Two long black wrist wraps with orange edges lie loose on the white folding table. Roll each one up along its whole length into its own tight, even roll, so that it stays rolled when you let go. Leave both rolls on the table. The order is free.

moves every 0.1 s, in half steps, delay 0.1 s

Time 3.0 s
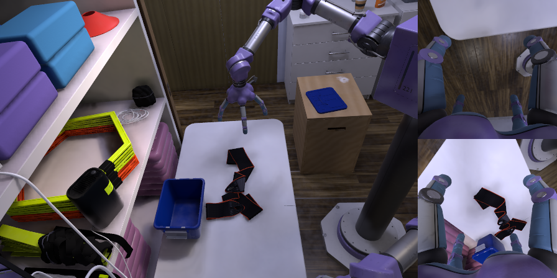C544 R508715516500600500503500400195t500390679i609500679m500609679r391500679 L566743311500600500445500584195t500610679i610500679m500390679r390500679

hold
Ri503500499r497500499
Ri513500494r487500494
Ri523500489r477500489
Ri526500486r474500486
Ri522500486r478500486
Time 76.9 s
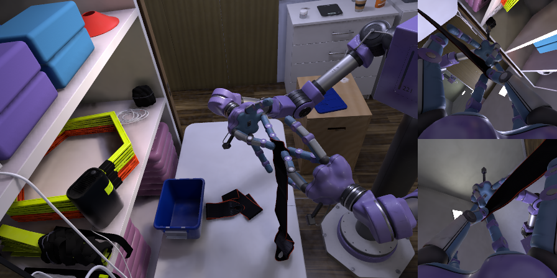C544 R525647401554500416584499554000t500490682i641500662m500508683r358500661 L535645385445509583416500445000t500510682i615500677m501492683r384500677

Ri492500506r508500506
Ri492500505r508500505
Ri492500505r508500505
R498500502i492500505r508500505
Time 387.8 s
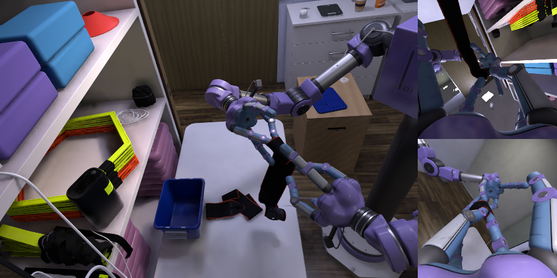C544 R524644401554510417416509446000t500489682i616500677m500507682r385500677 L537652372445514583424533444021t500520679i646500658m500480679r354500658

hold
hold
hold
hold
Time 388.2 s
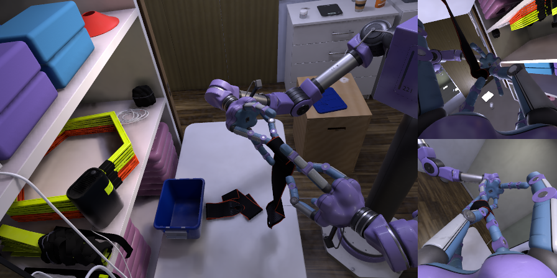C544 R524644401554510417416509446000t500489682i616500677m500507682r385500677 L537652372445514583424533444021t500520679i646500658m500480679r354500658

hold
hold
hold
hold
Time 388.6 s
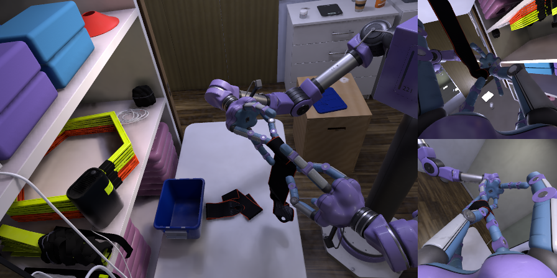C544 R524644401554510417416509446000t500489682i616500677m500507682r385500677 L537652372445514583424533444021t500520679i646500658m500480679r354500658

hold
hold
hold
hold
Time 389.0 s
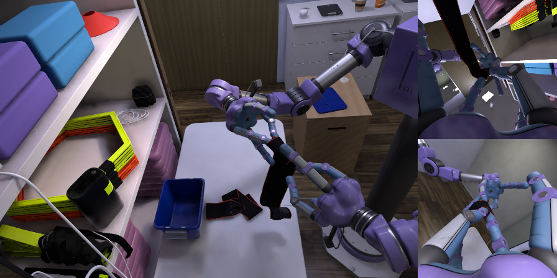C544 R524644401554510417416509446000t500489682i616500677m500507682r385500677 L537652372445514583424533444021t500520679i646500658m500480679r354500658

hold
hold
hold
hold
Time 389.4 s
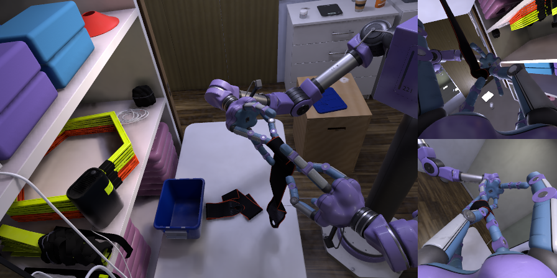C544 R524644401554510417416509446000t500489682i616500677m500507682r385500677 L537652372445514583424533444021t500520679i646500658m500480679r354500658

hold
hold
hold
hold
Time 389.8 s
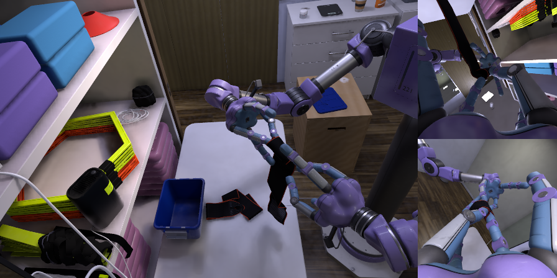C544 R524644401554510417416509446000t500489682i616500677m500507682r385500677 L537652372445514583424533444021t500520679i646500658m500480679r354500658

hold
hold
hold
hold
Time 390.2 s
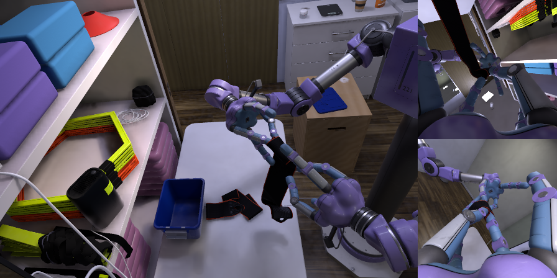C544 R524644401554510417416509446000t500489682i616500677m500507682r385500677 L537652372445514583424533444021t500520679i646500658m500480679r354500658

hold
hold
hold
hold
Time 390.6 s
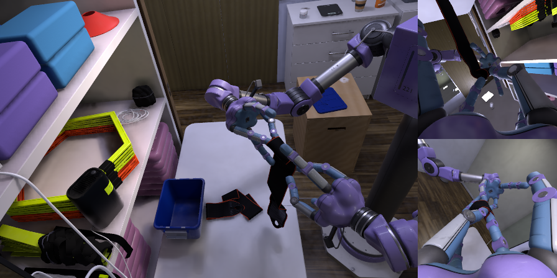C544 R524644401554510417416509446000t500489682i616500677m500507682r385500677 L537652372445514583424533444021t500520679i646500658m500480679r354500658

hold
hold
hold
hold
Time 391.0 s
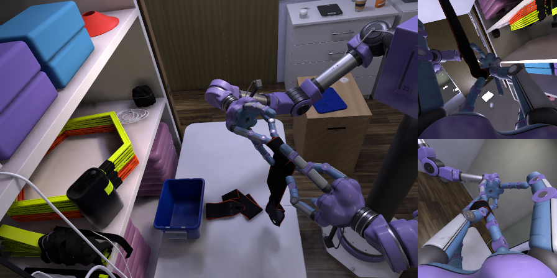C544 R524644401554510417416509446000t500489682i616500677m500507682r385500677 L537652372445514583424533444021t500520679i646500658m500480679r354500658

hold
hold
hold
hold
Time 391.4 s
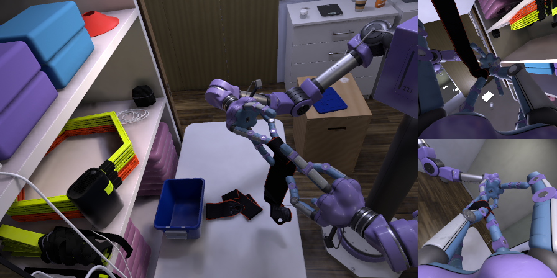C544 R524644401554510417416509446000t500489682i616500677m500507682r385500677 L537652372445514583424533444021t500520679i646500658m500480679r354500658

hold
hold
hold
hold
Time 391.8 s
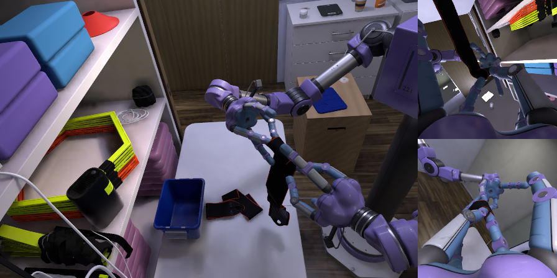C544 R524644401554510417416509446000t500489682i616500677m500507682r385500677 L537652372445514583424533444021t500520679i646500658m500480679r354500658

hold
hold
hold
hold
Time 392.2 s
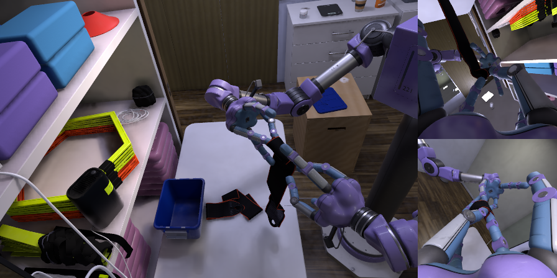C544 R524644401554510417416509446000t500489682i616500677m500507682r385500677 L537652372445514583424533444021t500520679i646500658m500480679r354500658

hold
hold
hold
hold
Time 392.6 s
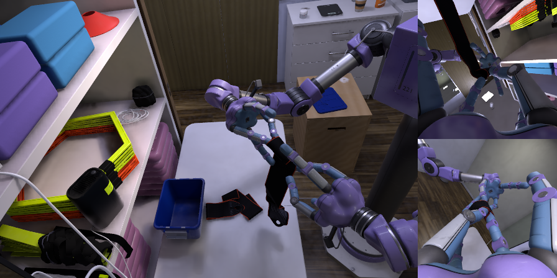C544 R524644401554510417416509446000t500489682i616500677m500507682r385500677 L537652372445514583424533444021t500520679i646500658m500480679r354500658

hold
hold
hold
hold
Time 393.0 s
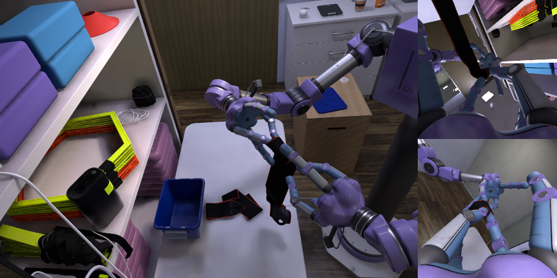C544 R524644401554510417416509446000t500489682i616500677m500507682r385500677 L537652372445514583424533444021t500520679i646500658m500480679r354500658

hold
hold
hold
hold
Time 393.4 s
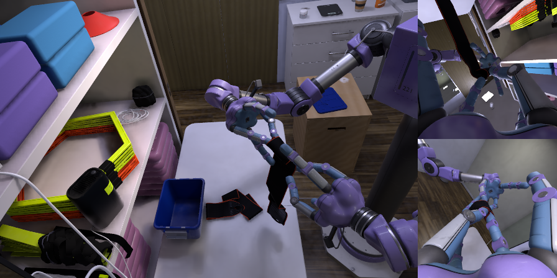C544 R524644401554510417416509446000t500489682i616500677m500507682r385500677 L537652372445514583424533444021t500520679i646500658m500480679r354500658

hold
hold
hold
hold
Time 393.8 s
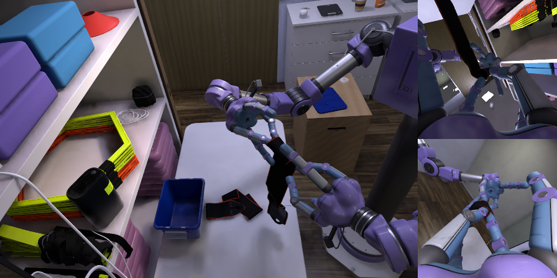C544 R524644401554510417416509446000t500489682i616500677m500507682r385500677 L537652372445514583424533444021t500520679i646500658m500480679r354500658

hold
hold
hold
hold
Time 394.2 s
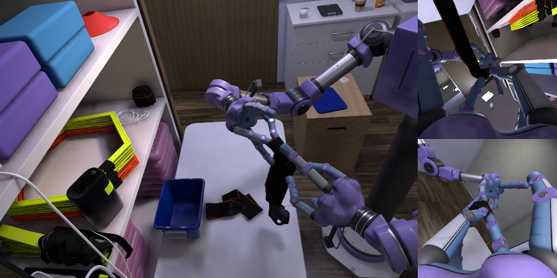C544 R524644401554510417416509446000t500489682i616500677m500507682r385500677 L537652372445514583424533444021t500520679i646500658m500480679r354500658

hold
hold
hold
hold
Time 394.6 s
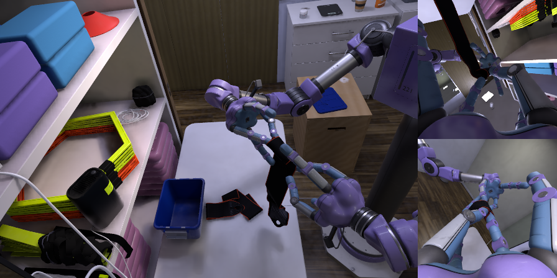C544 R524644401554510417416509446000t500489682i616500677m500507682r385500677 L537652372445514583424533444021t500520679i646500658m500480679r354500658

hold
hold
hold
hold
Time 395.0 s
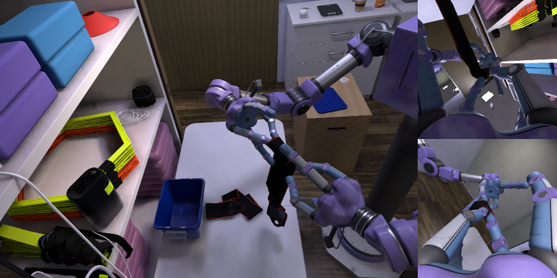C544 R524644401554510417416509446000t500489682i616500677m500507682r385500677 L537652372445514583424533444021t500520679i646500658m500480679r354500658

hold
hold
hold
hold
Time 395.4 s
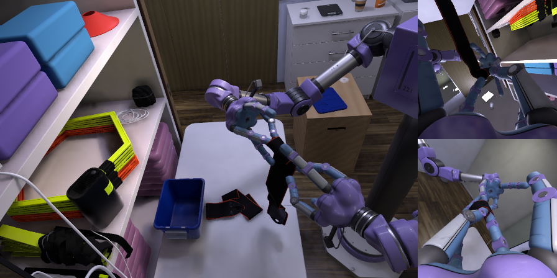C544 R524644401554510417416509446000t500489682i616500677m500507682r385500677 L537652372445514583424533444021t500520679i646500658m500480679r354500658

hold
hold
hold
hold
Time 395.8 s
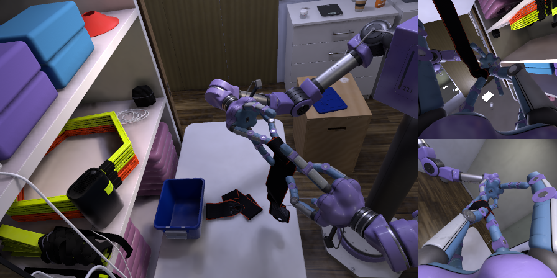C544 R524644401554510417416509446000t500489682i616500677m500507682r385500677 L537652372445514583424533444021t500520679i646500658m500480679r354500658

L502504504515502491500t500498499m500503499
L503506508530504478500t500495498i497500502m500507497r503500503
L503512514547506464500t500498499i500500499m500503499r500500501
L503514518561508457500t500496498i498500502m500506497r503500503
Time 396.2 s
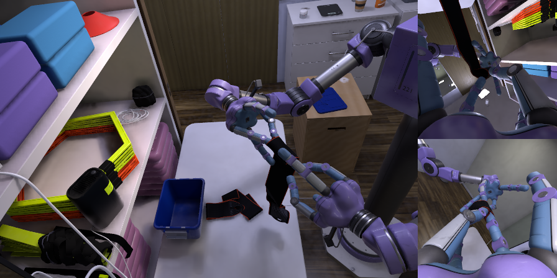C544 R524644401554510417416509446000t500489682i616500677m500507682r385500677 L538653373447510585426545449016t500518678i645500658m500482678r355500658

L506518520566508453500t500502501i503500498m500498501r499500499
L508518519568508452500t500499500i500500501m500502499r500500499
L508516521568508452500t500497498i494500505m500505497r502500502
L508516521566508453500t500494497i492500507m500508496r507500506
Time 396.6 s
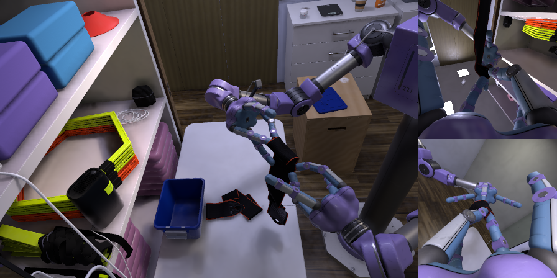C544 R524644401554510417416509446000t500489682i616500677m500507682r385500677 L539655377451486586447583483013t500517678i646500658m500485677r357500660

L505512518553508462500i492500506r508500506
L505508514538506473500t500498499i492500506r509500507
L503504508521502486500i492500506r507500505
Lt500505503i510500492m500493504r489500491
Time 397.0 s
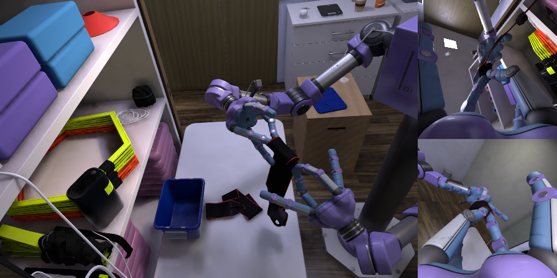C544 R524644401554510417416509446000t500489682i616500677m500507682r385500677 L540657381449468580474594521000t500511675i636500666m500492674r365500667

Lt500502502i508500494m500497502r490500491
Lt500499500i502500498m500501500r496500497
Lt500502502i505500495m500495503r494500495
hold
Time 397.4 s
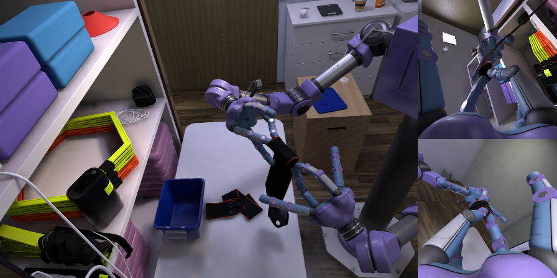C544 R524644401554510417416509446000t500489682i616500677m500507682r385500677 L540657381448466578475594525005t500513677i641500662m500489676r359500662

Lt500504502
hold
hold
hold
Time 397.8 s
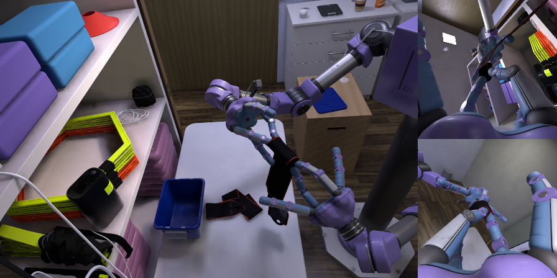C544 R524644401554510417416509446000t500489682i616500677m500507682r385500677 L540657381448466579475594524013t500517679i646500657m500484679r355500658

hold
hold
hold
hold
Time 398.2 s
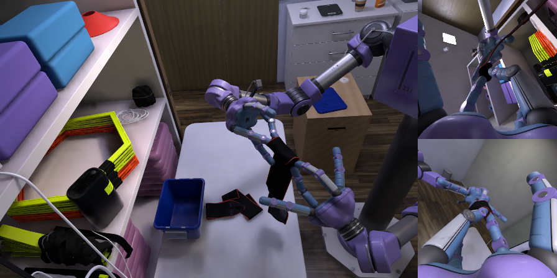C544 R524644401554510417416509446000t500489682i616500677m500507682r385500677 L540657381448466579475594524014t500517679i646500657m500484679r355500658

hold
hold
hold
hold
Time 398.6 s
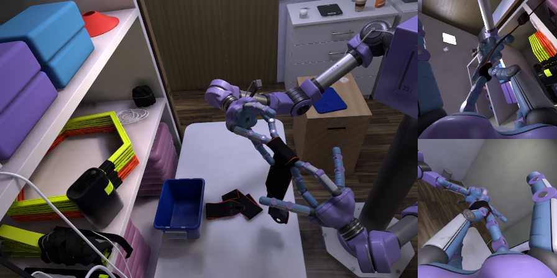C544 R524644401554510417416509446000t500489682i616500677m500507682r385500677 L540657381448466579475594524014t500517679i646500657m500484679r355500658

hold
hold
hold
hold
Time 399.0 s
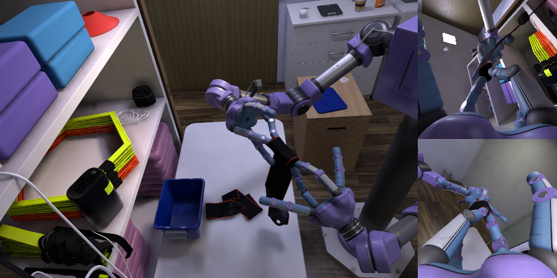C544 R524644401554510417416509446000t500489682i616500677m500507682r385500677 L540657381448466579475594524014t500517679i646500657m500484679r355500658

hold
hold
hold
hold
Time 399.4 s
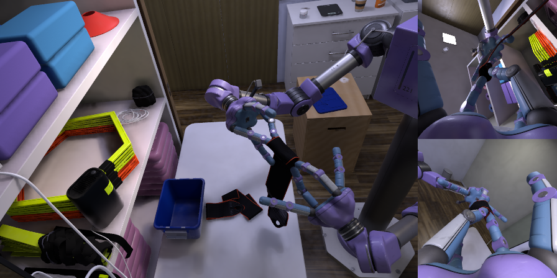C544 R524644401554510417416509446000t500489682i616500677m500507682r385500677 L540657381448466579475594524014t500517679i646500657m500484679r355500658

hold
hold
hold
hold
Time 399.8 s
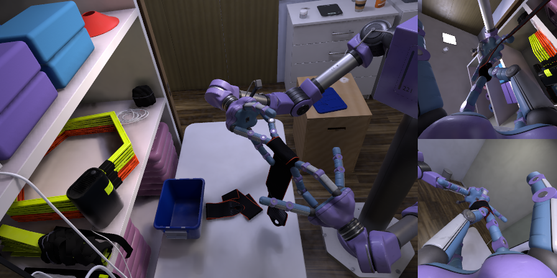C544 R524644401554510417416509446000t500489682i616500677m500507682r385500677 L540657381448466579475594524014t500517679i646500657m500484679r355500658

hold
hold
hold
hold
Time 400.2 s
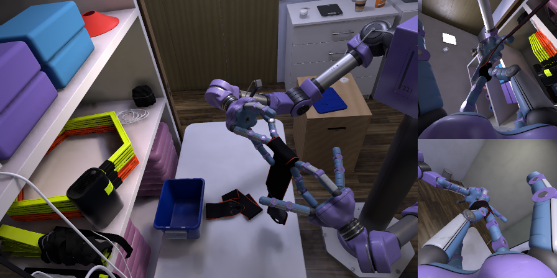C544 R524644401554510417416509446000t500489682i616500677m500507682r385500677 L540657381448466579475594524014t500517679i646500657m500484679r355500658

hold
hold
hold
hold
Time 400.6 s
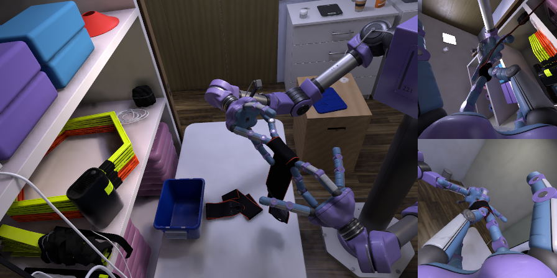C544 R524644401554510417416509446000t500489682i616500677m500507682r385500677 L540657381448466579475594524014t500517679i646500657m500484679r355500658

hold
hold
hold
hold
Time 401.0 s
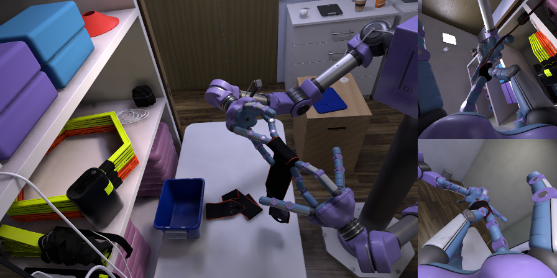C544 R524644401554510417416509446000t500489682i616500677m500507682r385500677 L540657381448466579475594524014t500517679i646500657m500484679r355500658

hold
hold
hold
hold
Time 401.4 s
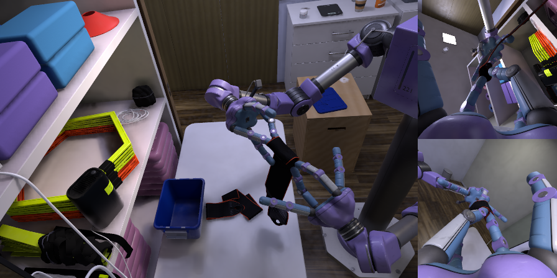C544 R524644401554510417416509446000t500489682i616500677m500507682r385500677 L540657381448466579475594524014t500517679i646500657m500484679r355500658

hold
hold
hold
hold
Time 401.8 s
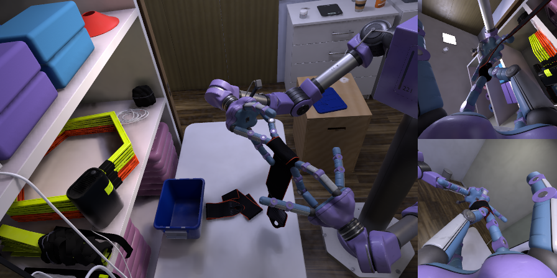C544 R524644401554510417416509446000t500489682i616500677m500507682r385500677 L540657381448466579475594524014t500517679i646500657m500484679r355500658

hold
hold
hold
hold
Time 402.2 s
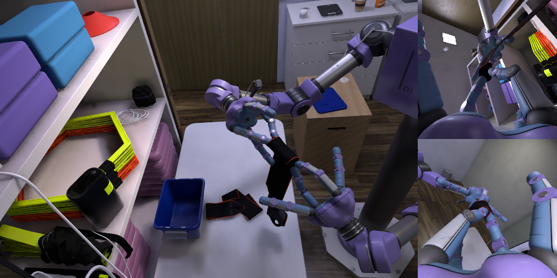C544 R524644401554510417416509446000t500489682i616500677m500507682r385500677 L540657381448466579475594524014t500517679i646500657m500484679r355500658

hold
hold
hold
hold
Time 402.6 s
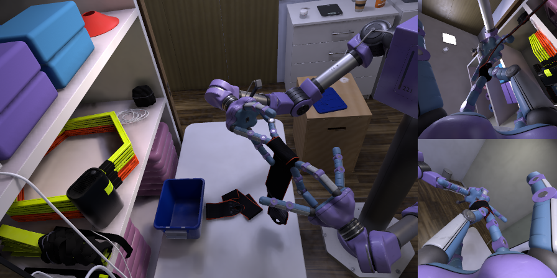C544 R524644401554510417416509446000t500489682i616500677m500507682r385500677 L540657381448466579475594524014t500517679i646500657m500484679r355500658

hold
hold
hold
hold
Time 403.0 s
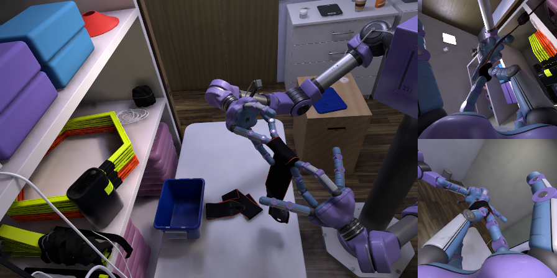C544 R524644401554510417416509446000t500489682i616500677m500507682r385500677 L540657381448466579475594524014t500517679i646500657m500484679r355500658

hold
hold
hold
hold
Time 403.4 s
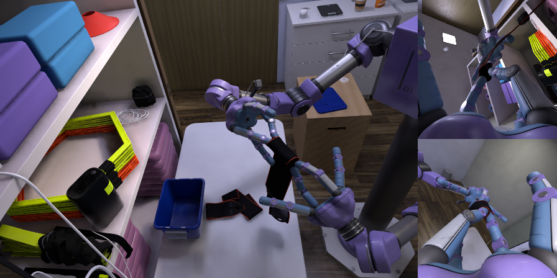C544 R524644401554510417416509446000t500489682i616500677m500507682r385500677 L540657381448466579475594524014t500517679i646500657m500484679r355500658

hold
hold
hold
hold
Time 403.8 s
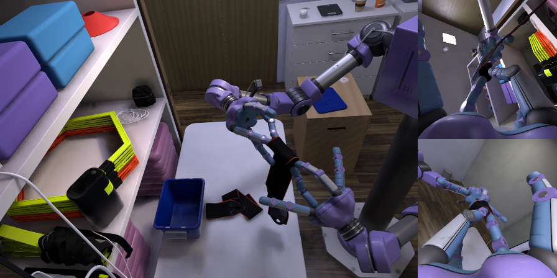C544 R524644401554510417416509446000t500489682i616500677m500507682r385500677 L540657381448466579475594524014t500517679i646500657m500484679r355500658

hold
hold
hold
hold
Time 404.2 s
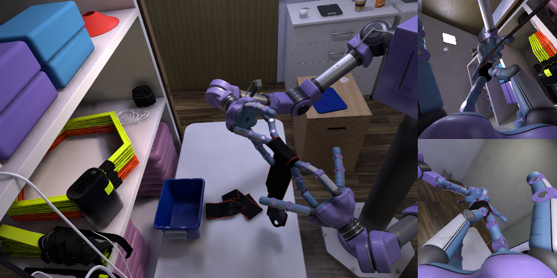C544 R524644401554510417416509446000t500489682i616500677m500507682r385500677 L540657381448466579475594524014t500517679i646500657m500484679r355500658

hold
hold
hold
hold
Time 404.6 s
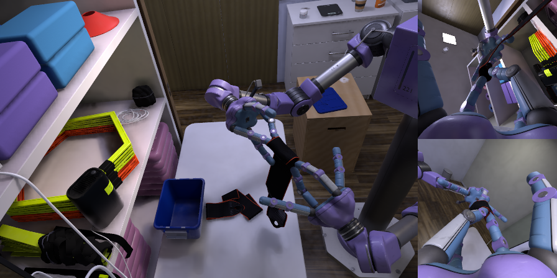C544 R524644401554510417416509446000t500489682i616500677m500507682r385500677 L540657381448466579475594524014t500517679i646500657m500484679r355500658

hold
hold
hold
hold
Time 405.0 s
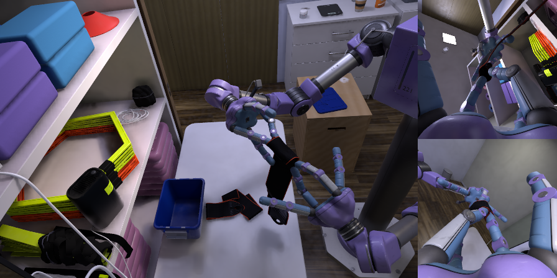C544 R524644401554510417416509446000t500489682i616500677m500507682r385500677 L540657381448466579475594524014t500517679i646500657m500484679r355500658

hold
hold
hold
hold
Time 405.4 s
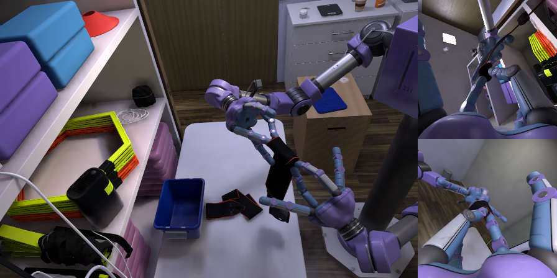C544 R524644401554510417416509446000t500489682i616500677m500507682r385500677 L540657381448466579475594524014t500517679i646500657m500484679r355500658

hold
hold
hold
hold
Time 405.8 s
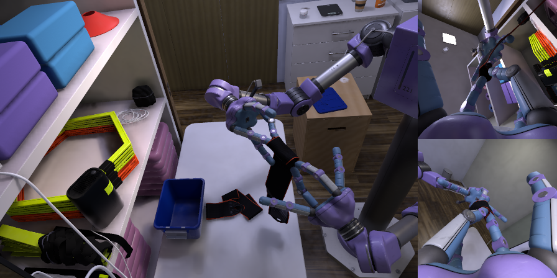C544 R524644401554510417416509446000t500489682i616500677m500507682r385500677 L540657381448466579475594524014t500517679i646500657m500484679r355500658

hold
hold
hold
hold
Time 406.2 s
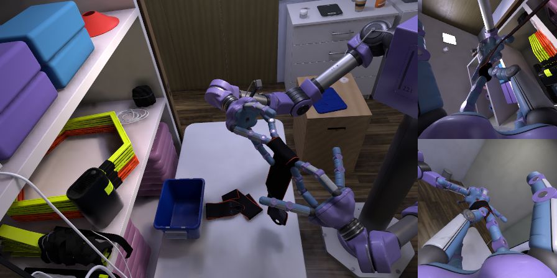C544 R524644401554510417416509446000t500489682i616500677m500507682r385500677 L540657381448466579475594524014t500517679i646500657m500484679r355500658

hold
L495496510
L492494521
L486490527
